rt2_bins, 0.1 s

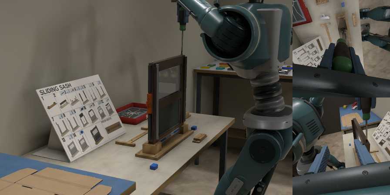R 277 -297 484, -2 98 -21, 100 2 0, 56. L 367 -159 518, 2 0 -100, -91 42 -1, 29. Base. Camera -308 1478 558, 45 -87 -21, -89 -46 0

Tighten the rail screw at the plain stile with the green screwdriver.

0 128 128 128 128 128 128 126 128 128 128 129 128 84 254 128 128 128
